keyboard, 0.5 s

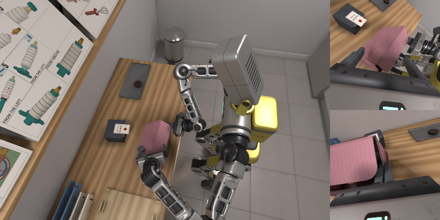R -44 1005 463, -89 41 20, 21 -2 98, 2. L -98 896 286, -7 70 71, 97 -12 21, 110. Base. Camera 1917, -4 87 49, 100 4 0

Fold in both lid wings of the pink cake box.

R> x2 L> d7 f47 w45 k1 e1 l1 x9
